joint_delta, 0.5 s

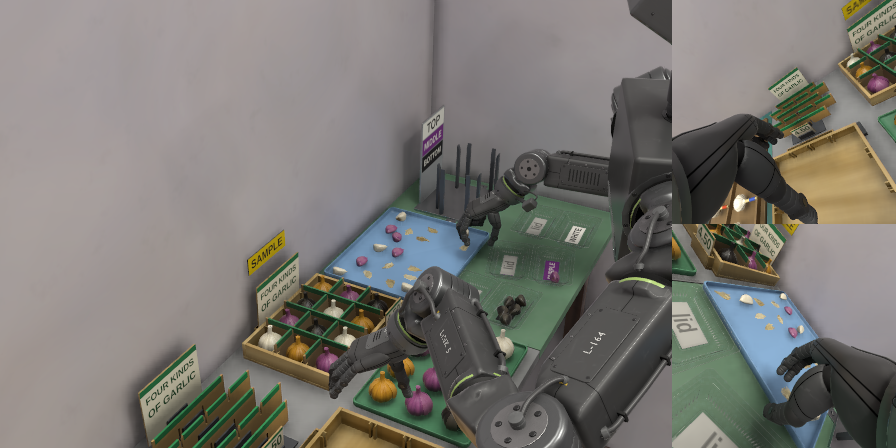R joints -32 33 31 103 59 -52 -28, 329 -476 50, 2 1 -100, 100 6 2, 36, tips 12 15 105, 20 64 105, 5 64 105, -9 34 55, -18 33 50. L joints 56 60 -78 133 30 -78 76, 437 181 198, 0 0 -100, -100 0 0, 81, tips 13 10 103, 18 -89 104, 3 -90 105, -11 -90 102, -24 -88 86. Torso joints 830. Base. Camera 264 1099 1033, 20 -83 -52, -98 -22 -3

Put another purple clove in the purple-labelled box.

R796594339222552488405500t500500500i500500500m500500500r500500499l500500500 L500500500501500500500500 B500500500
